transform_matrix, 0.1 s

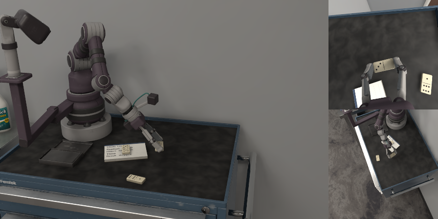R 295 -152 65, 60 16 -78, 27 -96 1, 47. Camera 565 -1106 581, -23 89 -39, 97 25 -2
matrix: 0.753 0.273 0.598 0.295 0.220 -0.962 0.162 -0.152 0.620 0.009 -0.785 0.065; gripper: 0.047

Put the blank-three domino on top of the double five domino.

matrix: 0.747 0.315 0.585 0.230 0.249 -0.949 0.193 -0.135 0.616 0.001 -0.788 0.063; gripper: 0.038
